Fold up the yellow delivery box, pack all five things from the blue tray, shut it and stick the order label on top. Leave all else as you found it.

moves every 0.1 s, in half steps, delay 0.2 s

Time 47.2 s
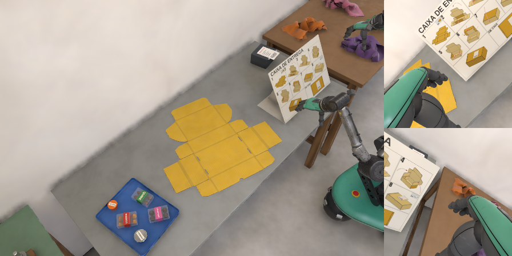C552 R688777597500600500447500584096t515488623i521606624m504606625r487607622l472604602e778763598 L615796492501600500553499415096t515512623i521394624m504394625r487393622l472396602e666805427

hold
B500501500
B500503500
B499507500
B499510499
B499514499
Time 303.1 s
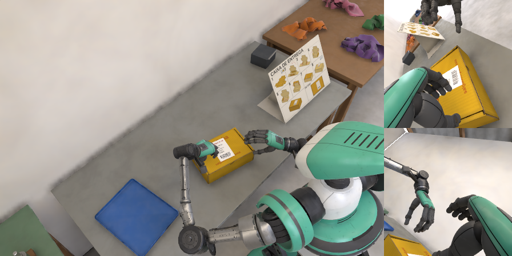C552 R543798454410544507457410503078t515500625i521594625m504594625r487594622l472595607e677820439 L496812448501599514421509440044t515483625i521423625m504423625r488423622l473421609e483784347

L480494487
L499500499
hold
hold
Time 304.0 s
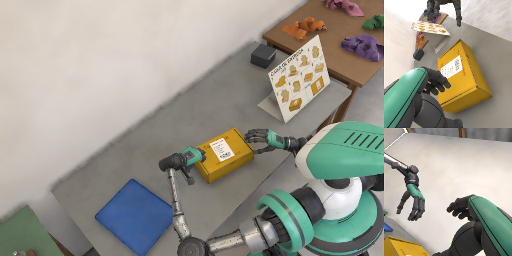C552 R543796454410543507457410503083t515498624i521596626m504596625r487596622l472596606e677820438 L482807439499598522424514436062t515492625i521415625m504415625r487414622l473412609e482778337

hold
hold
hold
hold
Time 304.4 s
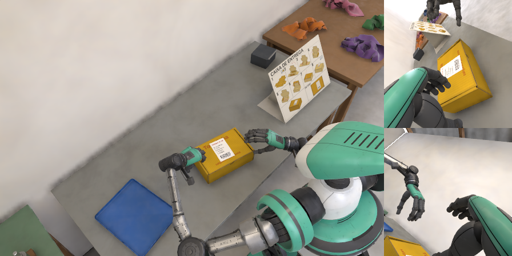C552 R543796454410543507457410503083t515498624i521596626m504596625r487596622l472596606e677820438 L482808439499598522424514436062t515492625i521415625m504415625r487414622l473412609e482779337

hold
hold
hold
hold
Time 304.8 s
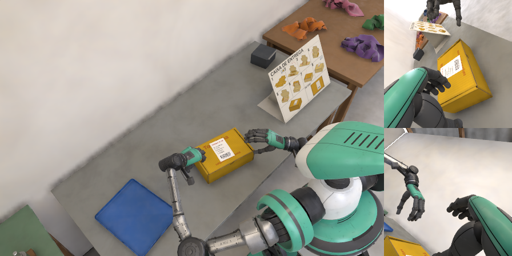C552 R543796454410543507457410503083t515498624i521596626m504596625r487596622l472596606e677820438 L482808439499598522424514436062t515492625i521415625m504415625r487414622l473412609e482779337

done
